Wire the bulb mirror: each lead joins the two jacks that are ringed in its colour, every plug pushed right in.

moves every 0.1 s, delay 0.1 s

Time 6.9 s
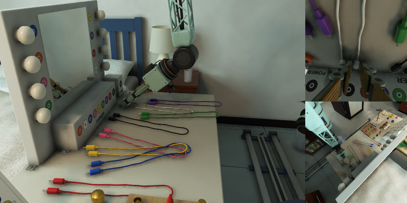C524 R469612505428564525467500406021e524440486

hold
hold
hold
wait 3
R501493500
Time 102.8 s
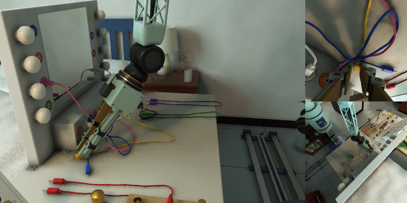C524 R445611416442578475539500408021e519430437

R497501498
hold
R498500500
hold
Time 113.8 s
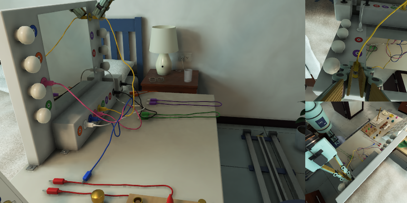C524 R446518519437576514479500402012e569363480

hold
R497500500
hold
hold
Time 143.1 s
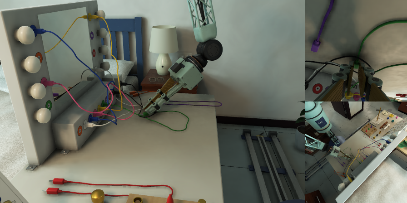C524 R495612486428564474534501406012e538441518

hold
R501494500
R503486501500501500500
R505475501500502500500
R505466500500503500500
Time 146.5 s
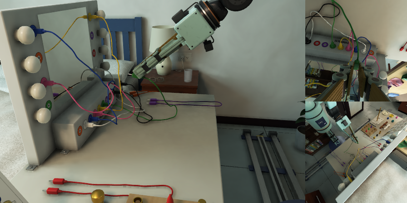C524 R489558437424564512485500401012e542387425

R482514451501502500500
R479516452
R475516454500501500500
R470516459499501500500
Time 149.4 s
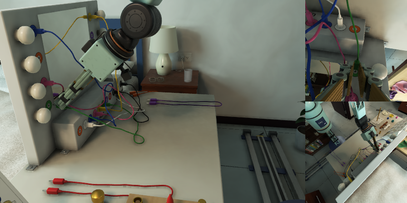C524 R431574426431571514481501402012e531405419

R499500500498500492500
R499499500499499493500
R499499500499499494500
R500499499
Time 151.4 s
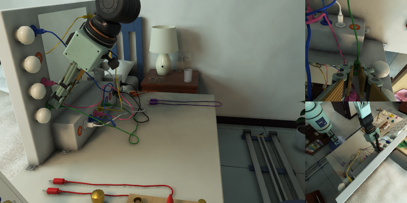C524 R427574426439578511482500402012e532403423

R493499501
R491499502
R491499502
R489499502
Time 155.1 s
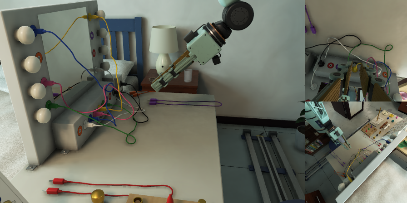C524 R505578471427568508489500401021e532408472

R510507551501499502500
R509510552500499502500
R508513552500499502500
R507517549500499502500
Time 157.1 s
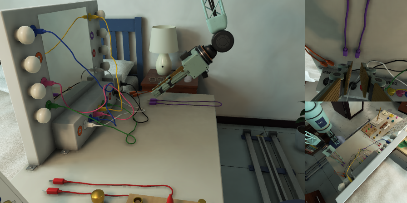C524 R502606510423564506492500400021e540437521

R497518501
R500513500
R500508500
R500504500
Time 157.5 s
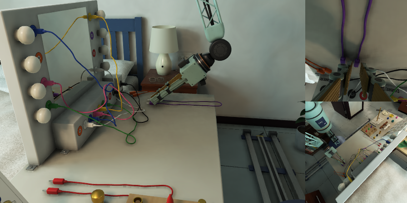C524 R502611510423564507492500400021e539444521

R500502500
R500501500500500500479
R500500500
hold
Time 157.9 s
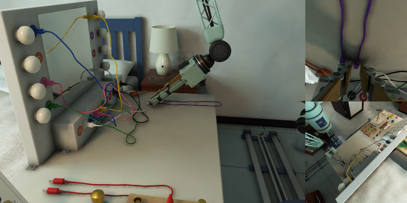C524 R502612510423564507492500400020e538444521

hold
hold
hold
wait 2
R501494500
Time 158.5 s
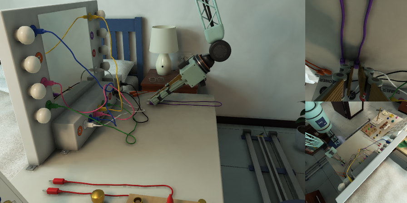C524 R502612510424564507492500400012e538444521

R502487500
R503477499
R501468498
R496462495500501500500
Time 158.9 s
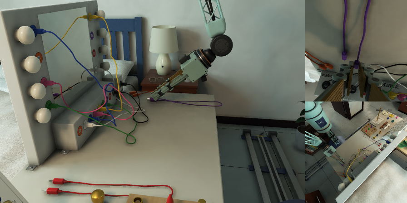C524 R503602509424564507491500400012e541434520

R488460492
R478462487500502500500
R472466482500503500500
R466478474501504500500
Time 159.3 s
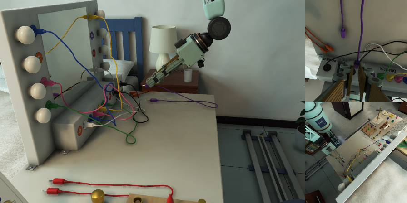C524 R495586504424564509489500401012e541415506

R463490469501504500500
R461500467501504501500
R462506471501504501500
R464516480500503501500
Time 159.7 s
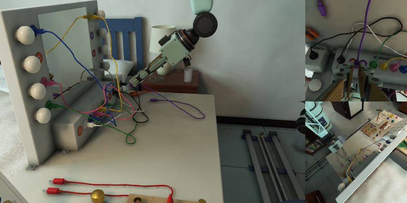C524 R478584491424564513483500401012e533412483

R468524489500502500500
R476527496
R482524500
R488519501
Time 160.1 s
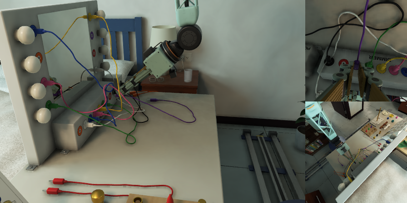C524 R466596488425564515481500402012e527423476

R493514501
R497507501
R499502501
hold
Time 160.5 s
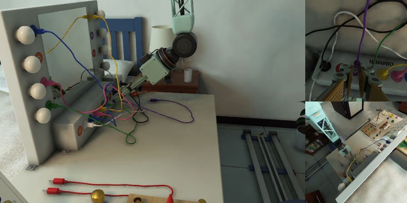C524 R464599488425564515481500402012e525426477

hold
hold
R498500501
R495500501
R494500501
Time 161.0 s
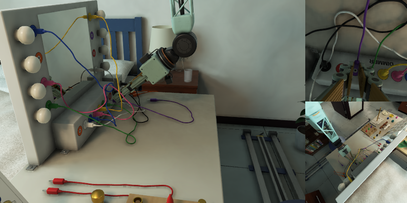C524 R463599489425564515481500402012e525426477

R495499500
R496499500
R496500501
R495500501
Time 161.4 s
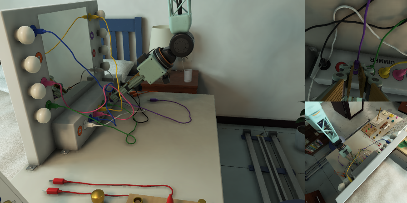C524 R461598489425564515481500402012e525426477

R495500501
R495500501
R494500501
R493500501
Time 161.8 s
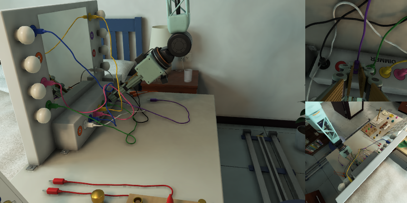C524 R460598489425564514481500402012e525426476

R493500501
R492500502
R491500502
R490500502
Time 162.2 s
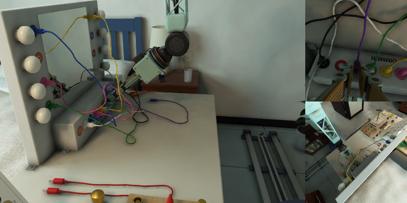C524 R458598490425565514481500402012e526425476

R491500502
R491500502
hold
hold
R495500501
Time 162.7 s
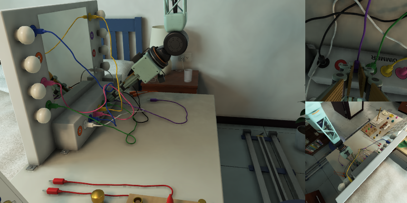C524 R457598490426565514481500402012e526425476

R499500500501500502510
R500500500501500502509
hold
hold
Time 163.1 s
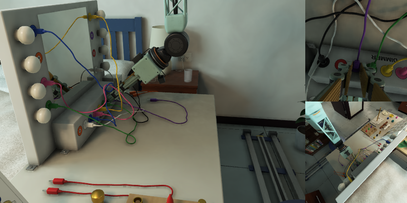C524 R457598490425564515481501402021e525426476

R501499500
R505495499
R511490498
R520483497
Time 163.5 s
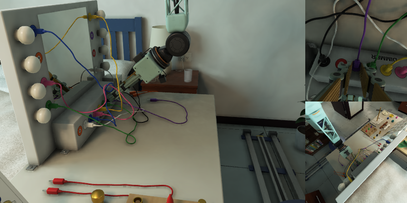C524 R460596489424564515481501402021e526424476

R527477496
R534472497
R539471501499499500500
R541479514499498500500
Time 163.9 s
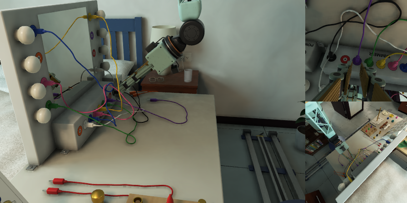C524 R477583489424564514482501402021e531412478

R541488527500497500500
R539496536500497500500
R538500540499497500500
R538504541499497500500
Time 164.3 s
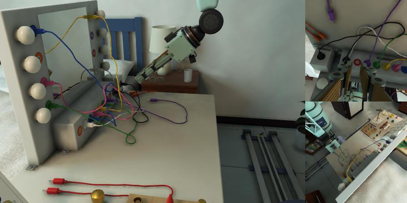C524 R492581502424564512485501401021e540410499

R539508538499497500500
R537515531500497500500
R533521524500498500500
R524520514
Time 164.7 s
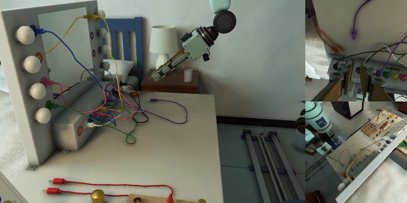C524 R508587516424564509489501401021e550418523

R514513507
R506506502
hold
R500500500
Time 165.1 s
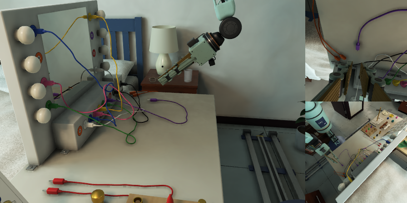C524 R512591518423564509489500401021e551423529

hold
hold
hold
R497505500500499500500
R493511501500498500500
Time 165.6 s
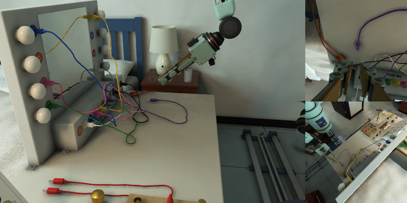C524 R512591518424564509489500401021e551423529

R488520502500497500500
R484527503500497500500
R484529503
R487527501500499500500
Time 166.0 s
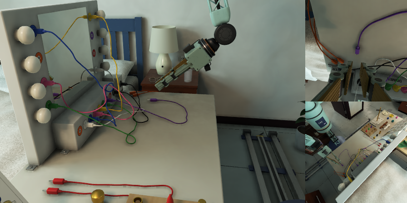C524 R506601519423564505493500400021e548433530

R493521500
R497518500
R500513500
R500509500
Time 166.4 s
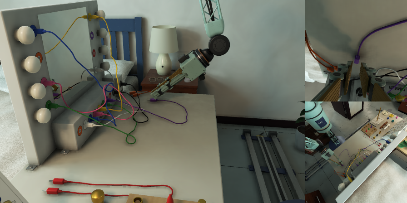C524 R503610519423564505494500400021e545442531

R500505500
hold
hold
R501500500500500500479
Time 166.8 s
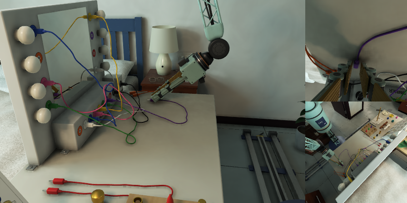C524 R503612519423564505494500400021e545443531

hold
hold
hold
hold
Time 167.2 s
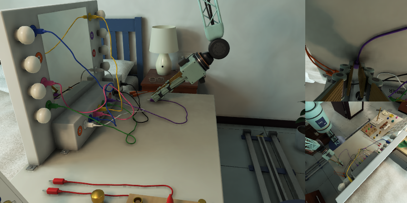C524 R503612519423564505494500400012e545443531

hold
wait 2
R501494500
R502485500
R502474500
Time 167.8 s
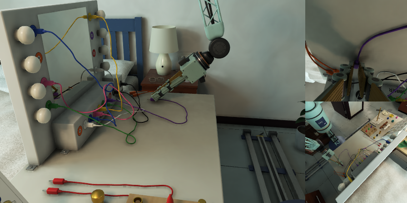C524 R504609519423564505494501400012e546440531

R500464500
R495457499500501499500
R487453500
R481452500500502500500
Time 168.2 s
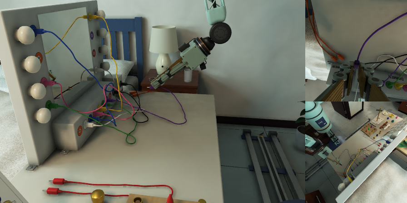C524 R501591519424564506493501400012e550420525

R479450500
R477450497500503501500
R477451496500503500500
R477451495501503500500
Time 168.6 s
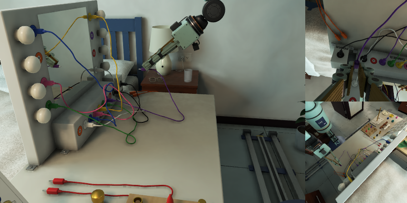C524 R491569518424564509489500401012e555396511

R477451495501503501500
R474452495500504501500
R470455496500503501500
R463462499501503501500
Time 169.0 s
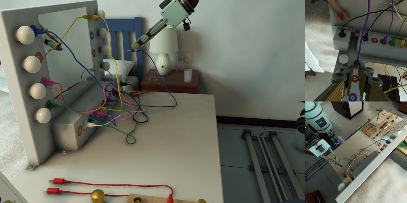C524 R480548516424564512484500401012e562378496

R457472502501503500500
R456482504
R461487504500501501500
R466492504
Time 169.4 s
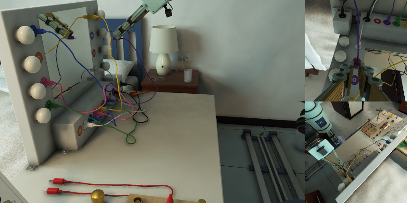C524 R462538517425564515481501402012e562373488

R469496504
R477498503
R484498501
R491500500
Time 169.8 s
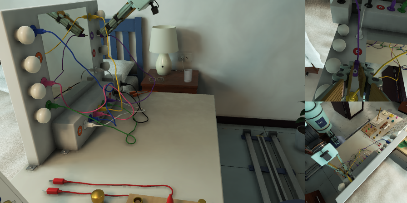C524 R450537518424564515481501402012e560375487

hold
hold
hold
hold
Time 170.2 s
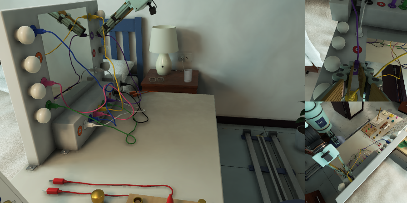C524 R450537518424563515481501402012e559376487

hold
R500501501
hold
hold
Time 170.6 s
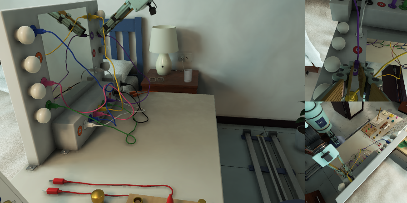C524 R450537519424563515481501402012e559376487

hold
hold
hold
hold
